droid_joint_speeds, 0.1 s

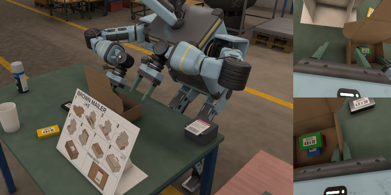R joints 121 41 -98 133 41 -86 93, 501 -136 40, 62 3 -78, 5 -100 0, 8. L joints 138 41 -89 130 -115 86 -96, 513 125 171, 62 -8 -78, -12 -99 0, 80. Torso joints 265. Base. Camera 1153 882 727, -58 -64 -50, -74 67 0

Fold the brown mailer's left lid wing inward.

[-0.03, 0.02, -0.02, 0.00, -0.03, 0.03, 0.00, 0.95, -0.27, 0.53, -0.08, -0.29, -0.33, -0.92, -0.89, 0.21, 0.010, 0.000, 0.000, 0.00]
